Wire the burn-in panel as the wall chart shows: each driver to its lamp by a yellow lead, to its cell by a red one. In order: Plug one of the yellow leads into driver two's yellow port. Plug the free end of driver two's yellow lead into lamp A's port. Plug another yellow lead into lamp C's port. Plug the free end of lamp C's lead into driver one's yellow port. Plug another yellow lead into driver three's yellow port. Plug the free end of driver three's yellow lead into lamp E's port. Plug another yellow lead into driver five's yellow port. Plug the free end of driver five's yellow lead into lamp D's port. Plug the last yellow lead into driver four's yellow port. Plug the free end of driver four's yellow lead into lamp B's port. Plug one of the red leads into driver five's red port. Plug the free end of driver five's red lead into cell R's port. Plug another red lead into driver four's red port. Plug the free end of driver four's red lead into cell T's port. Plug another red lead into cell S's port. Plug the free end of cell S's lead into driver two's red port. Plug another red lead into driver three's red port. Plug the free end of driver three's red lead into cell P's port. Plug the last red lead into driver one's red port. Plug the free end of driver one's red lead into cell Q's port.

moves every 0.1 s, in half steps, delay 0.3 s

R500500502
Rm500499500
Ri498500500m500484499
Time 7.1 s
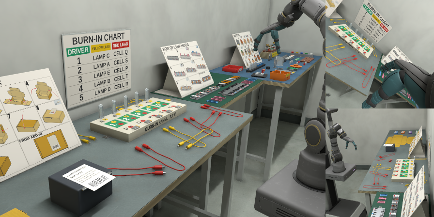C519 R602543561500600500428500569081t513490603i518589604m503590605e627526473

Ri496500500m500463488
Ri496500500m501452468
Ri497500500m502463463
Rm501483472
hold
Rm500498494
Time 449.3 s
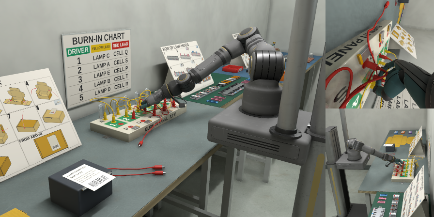C519 R481609575446559560426500433000t514533590i517552591m505538552e589535575

R500504506489500513500
R500504506493500512500
R500506504496500506500
R500506502
R500508502
R500510500
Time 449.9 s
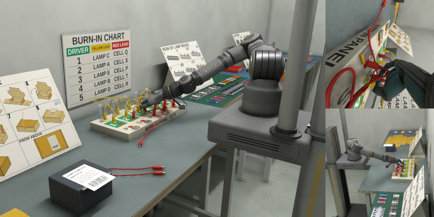C519 R481610576442559557426492433000t514532590i517552592m505538552e593542576

R502512500
R502512500
R502510500
hold
hold
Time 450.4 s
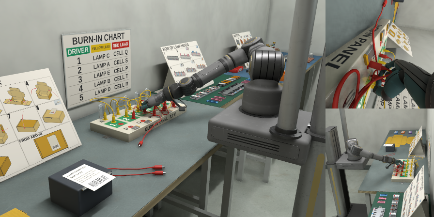C519 R481611576441558556426491433000t514533589i517552591m505538552e594545576

hold
R502508500t504516490i502483490
R502512500t504518489i502482489
Ri503482488
R500512500
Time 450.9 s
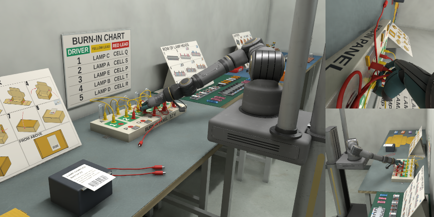C519 R481612576441558556426491433000t513533589i517553591m505538552e594546576

R500514500t505518488
hold
R500514502
hold
hold
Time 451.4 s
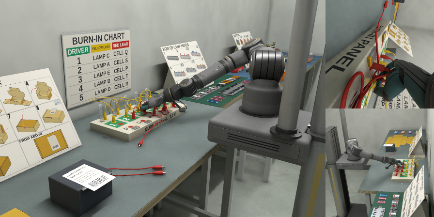C519 R481612575441558556426491433000t512533589i515553591m505538552e595546576

hold
hold
hold
R500508500
R500510500
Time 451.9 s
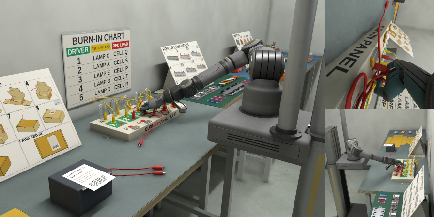C519 R481613576441558556426491433000t512533589i515553591m505538552e595547576

R500512500
R500514502500500500500
R500514502
R500516502
hold
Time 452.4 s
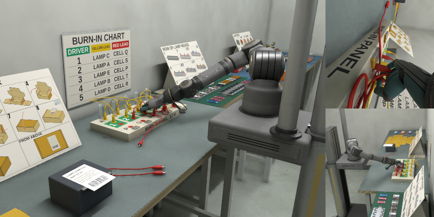C519 R481614575441558556426491433000t512533589i515553591m505538552e595547576

hold
R500508500
R500502500
R500498500
R500494500
R502494500
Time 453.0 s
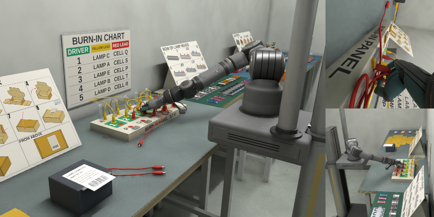C519 R482614575441558556426490433000t511533589i515553591m505538552e595548576

hold
hold
hold
R500496498
R500494498
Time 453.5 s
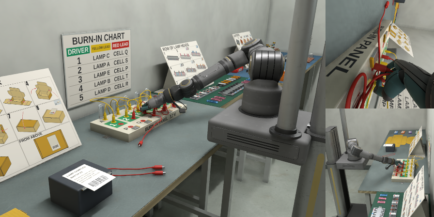C519 R482613575442559556426491433000t513533590i515553591m505538552e595547576

hold
hold
hold
R502502500
R502510500
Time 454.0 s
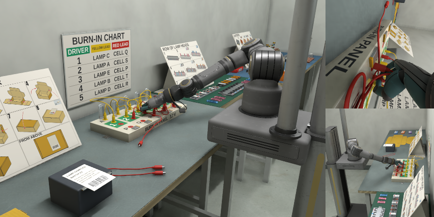C519 R481613576442558556426491433000t514533590i515552591m505538552e595546576

R502516500
R502520500t504517489i504483490
Rt505518488i504481488
R500516502
hold
hold
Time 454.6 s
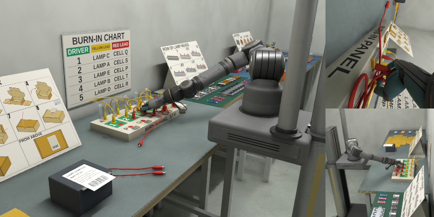C519 R482614575441558556426491433000t512533589i515553591m505538552e595548576

R500510500
R502504500
hold
R502504500
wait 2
R500500500
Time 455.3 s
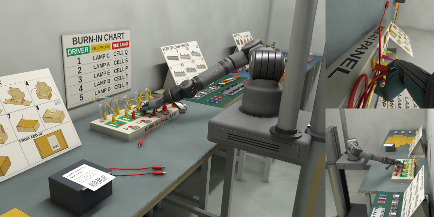C519 R482614575441558556426491433000t512533589i515553592m505538552e595547576

hold
hold
hold
R500500500
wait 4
Rt504516489i503483489m500500501
Rt503506496i501490495m500499504
R500500500t502494501i500500499m500500505
Rt501490501i499504500m500498507
Rt501489501i499505500m500499506
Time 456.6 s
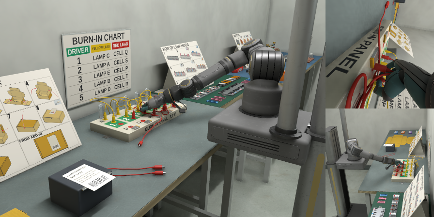C519 R481613575441558556426491433000t513533590i515552592m505538553e594547576

Rt501490500i499505500m500500505
Ri500502500
Rt501496500
R500498500i500499500
R504494498t500500501m500500501
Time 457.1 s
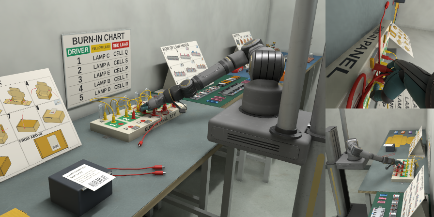C519 R482613575442559556426491433014t514521590i514557591m505536561e594547576

R510478492t500501500
R513456487t500502500
R515430483t500503499
R515408483
R511398481496500498500
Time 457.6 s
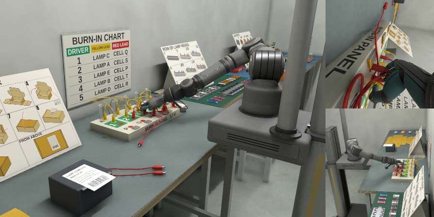C519 R483611574441558556426491433015t515519591i514557591m505537563e595545576

R507400480492500496500t499501500
R499420476484502495500
R489446473474504491500
R478470467465506488500
R466484466459508484500
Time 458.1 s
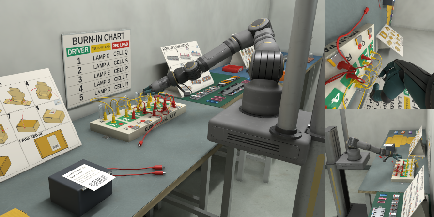C519 R485592570442561555426490433012t515522590i514557591m505537563e598527572

R458492464457510484500
R450496464457512484500
R446496467459512484500
R444496467459514484500
R448496466459514486500
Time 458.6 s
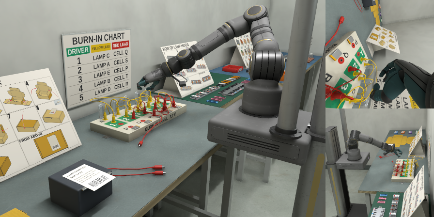C519 R480587563452579539421481442012t514522590i514557591m505537563e590514567

R454498464459516486500
R464498462459518486500
R474498457459518486500
R486498453459518486500
R497498448459518486500
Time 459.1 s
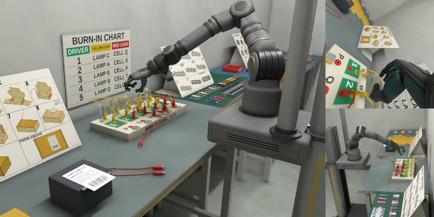C519 R469587555465592517413475458012t514522590i514557591m505537563e576509562

R511498445459520488500
R523500439459520488500
R535502436459520488500
R543506432459518486500
R549518432457518486500
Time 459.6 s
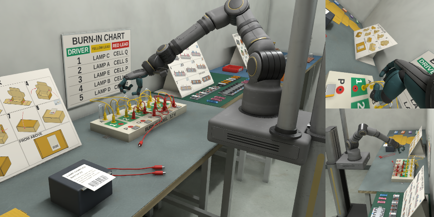C519 R468587543475597492406474479012t514522590i514557591m505537563e569506558

R551536431457518486500
R551558433457518486500
R547580442459516486500
R540592454459516484500e513622569
R530594468461514484500e511624558
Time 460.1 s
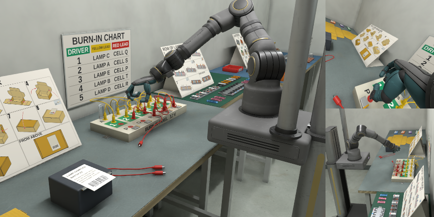C519 R478591527482592465402480500012t514522590i514557591m505537563e574508560

R521586481467512486500e506608540
R512572491475510489500e499582522
R506554498484506493500
R502536500
R500520502
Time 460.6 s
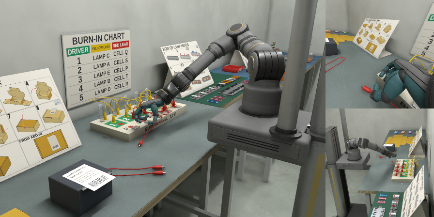C519 R485609518486581443401493515012t514522590i514557591m505537563e577531573

R500508500
hold
hold
R500500502
hold
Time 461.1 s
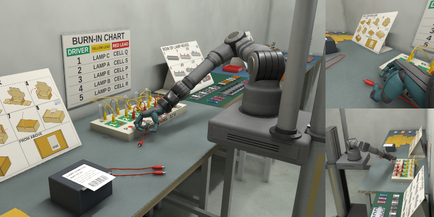C519 R486616518487578439401497517012t514522590i514557591m505537563e576539575

hold
R495506488
R493514474500502500500
R490524466
R492528466502502502500
R493530476
R495528482
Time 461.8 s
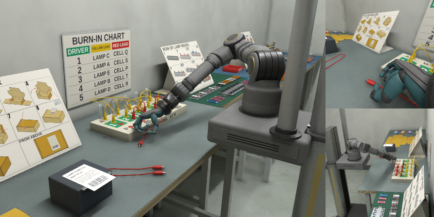C519 R485617515487578439402497517012t514522590i514557591m505537563e575542575

R498526492
R500524496
R500518500
R500512500
R500506502
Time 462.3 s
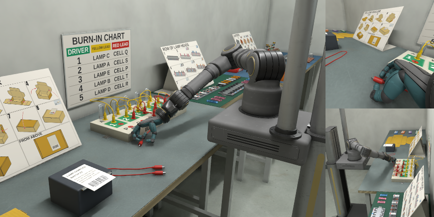C519 R484623511486578440402496518012t514522590i514557591m505537563e574552575

hold
hold
hold
hold
Rt499500501
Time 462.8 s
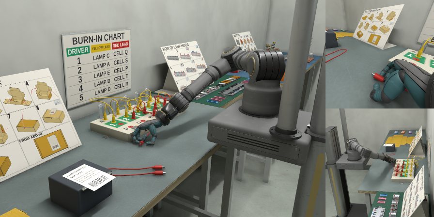C519 R484625511486578440402496518012t515522590i514557591m505537563e574555575

R500500500t500504500i501495500
R500498500
Rt500504500
Ri500501500
R500498500t500502500
Ri499502500
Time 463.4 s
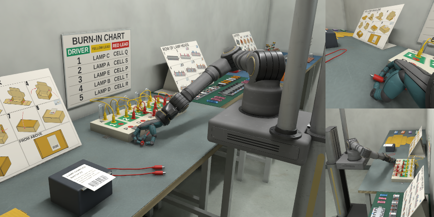C519 R484625511486579440402496518007t515525590i515553591m505537563e574554575

Rt500502500
Rt500502500
Rt500503500
hold
Rt500502500
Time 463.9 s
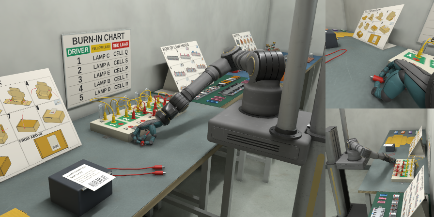C519 R484625511486578440402496518005t515528590i515555592m505537563e574554575

hold
Rt500502500
hold
R500498500t500501499i501497499m500500499
R500494500t501508495i502489495m500500498
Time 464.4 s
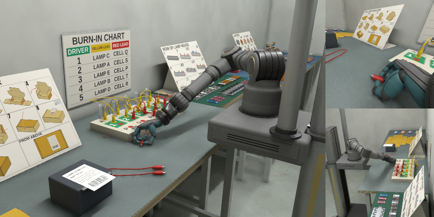C519 R484625511486578440402496518003t515530590i514555592m505537563e574554575

R500486500t502515490i504483491m500500497
R500476502t502517489i503483490m500500497
R500466502t502517489m500500497
R500460502i503484491m500500497
R500458500i503484491e502464500
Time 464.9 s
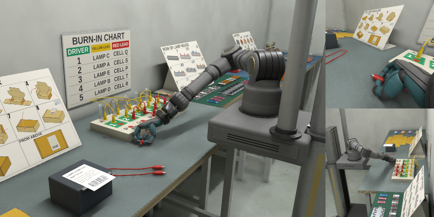C519 R484624511486578440402496518000t515532589i515551590m505537560e574554575

R500462500m500500497e504470500
R500472500
R500480500
R500488500m500500498
hold
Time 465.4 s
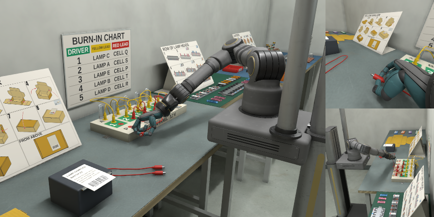C519 R484616511486578440402496518000t515532590i515551590m505537556e574546575

hold
Rm500501499
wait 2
R498486502504500498500
R498470502512502497500t502514491i503486493
R496444504524502495500t502513492i503487494
R494422506532504492500i503488494
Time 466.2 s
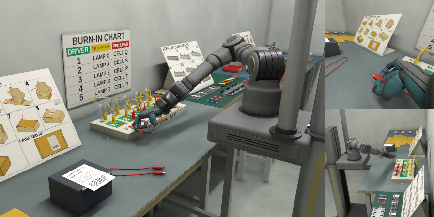C519 R484614511486578440402496518000t515532590i515551590m505538553e575544575

R491404514540504490500t501512493i502488494e477332429
R489398517544506490500e483320397
R489406523546506490500t502512492i497489494e490330372
R485418523546506490500i500489495e493360366
R483442527546506490500i502490495
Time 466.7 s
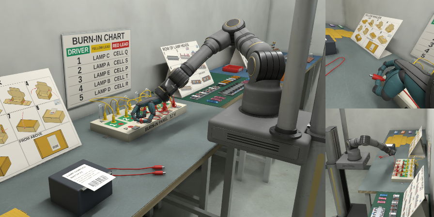C519 R483602513488588454402497519000t515532590i520551591m505538553e571523569

R483466527546506490500
R485486529546506490500
R485496531546506490500t502511493
R483498531545506488500
R483500531545506488500
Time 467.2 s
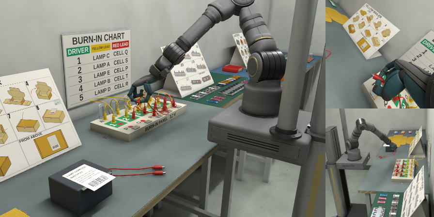C519 R480587519494599487403497522000t515532590i516552591m505538553e569497545

R483500529545506488500
R485502529548506490500i500490495
R483500531548506490500
R485502531546506490500t502511493
R483508531545506488500
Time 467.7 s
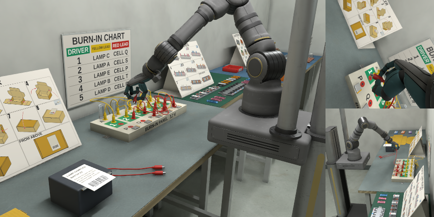C519 R477587526503598520403497525000t516532590i517552591m505538553e561496540

R485516527545506488500
R487534525545506488500
R489554519545504488500
R493572514545504488500e419578478
R494582508542504490500
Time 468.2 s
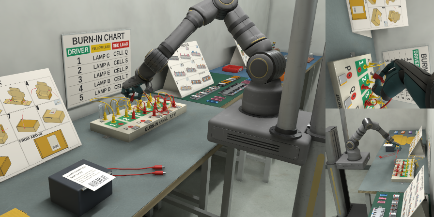C519 R474588533512585551404496529000t517532589i515551591m505538553e550501535

R498576504534504492500
R500564500524502495500
R502544500
R502528500
R500514502
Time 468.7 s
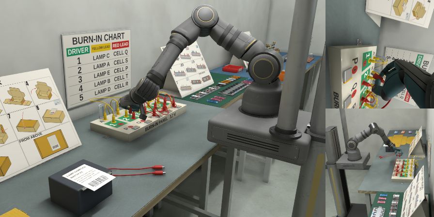C519 R472601537521564574405495531000t517532589i515552591m505538553e534517530

R500506502500500500500
hold
hold
hold
R502502502498500496500
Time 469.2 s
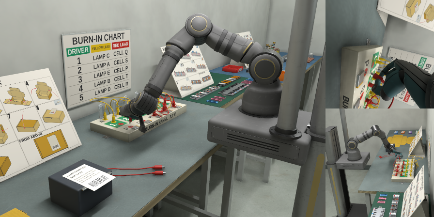C519 R472608537522559578405494531000t517532589i515552591m505538553e530522528

R502504504498500492500
R502508504498500490500
R502512502498500492500t500510495
R502514502
R502514502
R500512502
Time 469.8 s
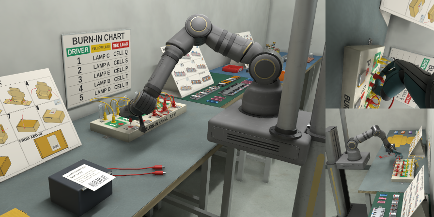C519 R472609537524558577405499531000t517532589i515552591m505538553e530523528

R500510500
R500510498
R500510496
R500508492
R500508490
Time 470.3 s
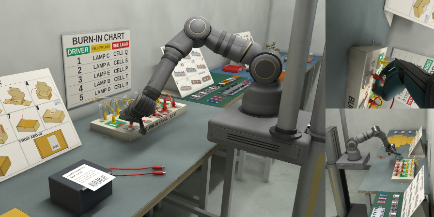C519 R473611537525559577405500531000t516532590i515551591m505538553e529525528

R500508492
hold
hold
hold
R502508496t503513492i503487493
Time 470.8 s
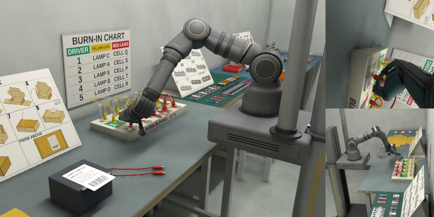C519 R472612536525559577405499531000t515532590i515552591m505538553e528526527

R502510494t503516489i503484490
R502512492t503517489i502483489
R504512490t504516490i499481487
R504512492
Ri503482488
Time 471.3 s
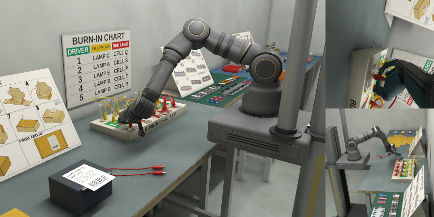C519 R472612535525559577405499531000t513533589i519553592m505538553e528526527

Rt507516490
R502510498
hold
hold
R504512498
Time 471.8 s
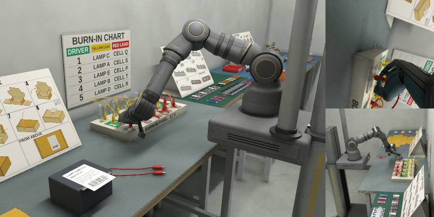C519 R472613535525559577405499531000t512533589i515553591m505538553e528527526

R504514498
R504516498
R504516498
R504516496t504516490i504482489
hold
R504514496
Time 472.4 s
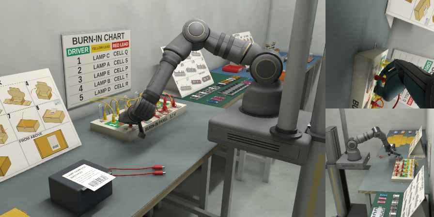C519 R472614535525559577405499531000t513533589i515553591m505538553e527527526

hold
hold
R504506498
R504500498
R502496498
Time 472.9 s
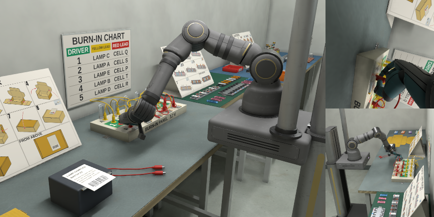C519 R472614535525559577405499531000t512533588i515553591m505538553e527528526

R502494498
hold
hold
hold
R502496498
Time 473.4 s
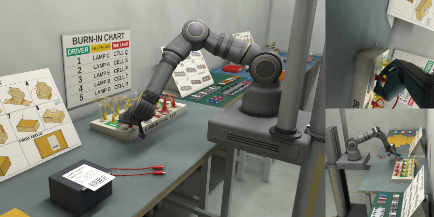C519 R472614535525559577405500531000t513533589i515553591m505538553e528527527

hold
hold
R502498500
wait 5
R502498502
hold
Rt503515490
Rt501508496i502491496
Rt499500500i500499500
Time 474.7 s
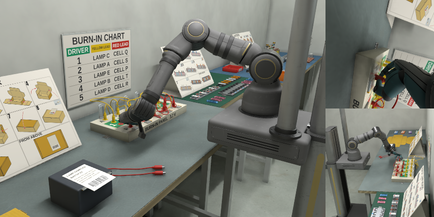C519 R472614535525559577405500531000t514533589i515553591m505538553e528527527

Rt500499500i500501500
Rt500498500i499501500
Rt500498500i499502500
Rt500497500i500503499
Rt500496500i500504499
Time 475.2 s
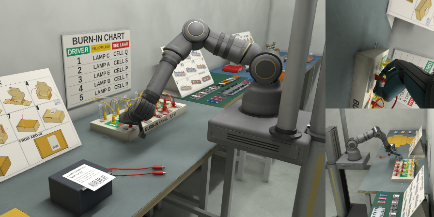C519 R472614535525559577405500531002t513532590i515555592m505538553e528527527

Rt500497500
R500500500t500495501i500499500m500499504
Rt501495501m500499506
R498496496m500499506
R497490488m500500505
R493482472m500500504
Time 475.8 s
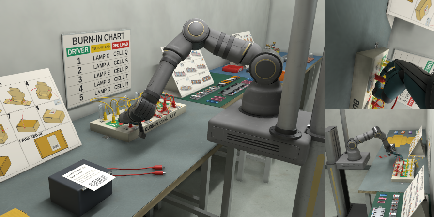C519 R472614535525559577405500531008t513527590i514558591m505537554e528527527

R488472459t500499500
R484454451
R486434453
R490416460500496500500
R497408470500492498500
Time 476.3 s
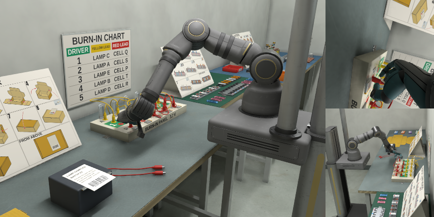C519 R471611531525559577405500531011t514523590i514556591m505536562e527526525

R503420476502482498500
R507442478504470498500
R509468474504460500500
R509484472504456500500e524466509
R504494468504454500500e520474509
